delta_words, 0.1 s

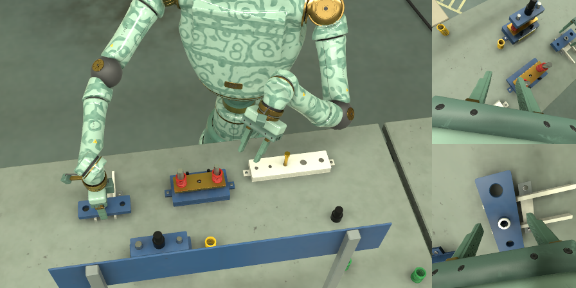R -340 1482 830, 1 100 0, -15 0 99, 80. L 96 1264 867, -37 82 -44, -77 0 64, 44. Base. Camera 1528, 0 82 58, 100 0 0

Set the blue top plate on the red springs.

R down 19 tipaway 0 L right 0 B500500500
